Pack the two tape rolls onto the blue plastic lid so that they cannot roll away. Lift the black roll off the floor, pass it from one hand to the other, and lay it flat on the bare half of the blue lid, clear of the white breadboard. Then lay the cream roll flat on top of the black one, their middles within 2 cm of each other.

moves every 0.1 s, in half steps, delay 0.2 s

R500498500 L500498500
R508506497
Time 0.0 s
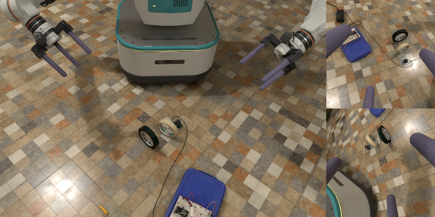C550 R432648418569564466456500410116e367635531 L580636395426556463442476578116e664590509

R521516495501502503492
R535530489503506504500
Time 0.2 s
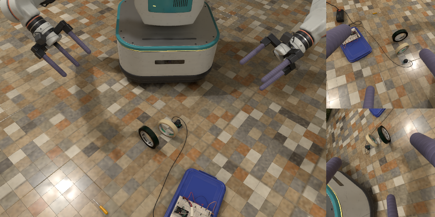C550 R432648418569564466456500410116e367635531 L580636395426556463442476578116e664590509

R549546482504510506486
R562556480504512506500
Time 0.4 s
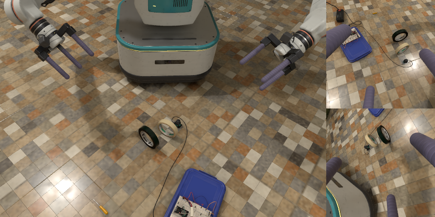C550 R435650417568565466455500411114e366635531 L580636395426556463442476578116e664590509

R567560478504512506494
R565560479505510507500
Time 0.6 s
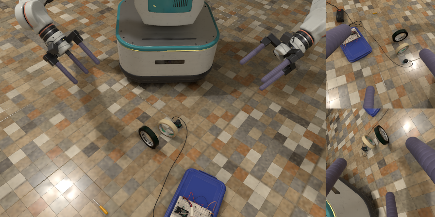C550 R441656415565567465452501412102e366634528 L580636395426556463442476578116e664590509

R560556479504510506500
R555550481502510505494
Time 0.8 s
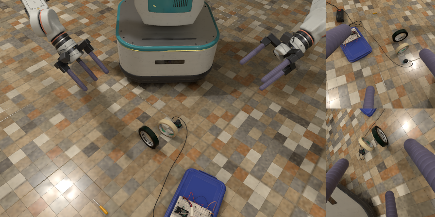C550 R448664412562570464448501414096e364631523 L580636395426557463442476578116e664590509

R546540485502508505500
R535532489502508505500
